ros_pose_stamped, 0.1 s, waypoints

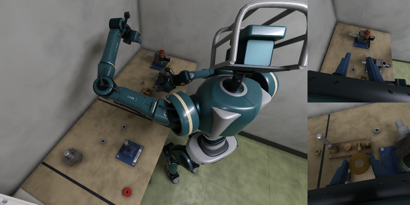R 395 132 117, 50 52 -69, 72 -69 0, 53. L 587 203 366, 46 -54 -71, -76 -64 -1, 40. Base. Camera -191 433 819, 55 -24 -80, -40 -92 0
right_pose: {position: {x: 0.3945, y: 0.1320, z: 0.1169}, orientation: {x: -0.846, y: -0.361, z: -0.360, w: 0.154}}
right_gripper: {position: 0.0526}
left_pose: {position: {x: 0.5870, y: 0.2030, z: 0.3663}, orientation: {x: 0.837, y: -0.391, z: 0.348, w: 0.159}}
left_gripper: {position: 0.0398}
base: {forward: 0.0000, left: 0.0000, turn_left: 0.000}

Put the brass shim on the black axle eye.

right_pose: {position: {x: 0.3933, y: 0.1025, z: 0.1279}, orientation: {x: -0.838, y: -0.383, z: -0.353, w: 0.163}}
right_gripper: {position: 0.0426}
left_pose: {position: {x: 0.5873, y: 0.2028, z: 0.3658}, orientation: {x: 0.838, y: -0.390, z: 0.347, w: 0.159}}
